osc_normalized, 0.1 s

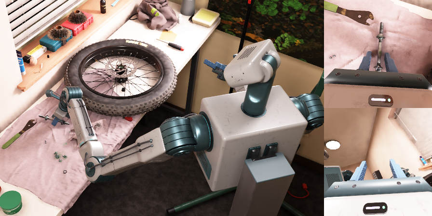R 582 -101 266, -6 78 62, 86 36 -37, 60. L 640 601 21, 26 38 -89, 82 -57 0, 34. Camera -786 614 1435, 68 -25 -69, -29 -96 5

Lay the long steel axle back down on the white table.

[0.000, 0.000, 0.000, 0.000, 0.000, 0.000, -0.10, -0.006, -0.013, 0.079, 0.000, 0.000, 0.000, 0.38]
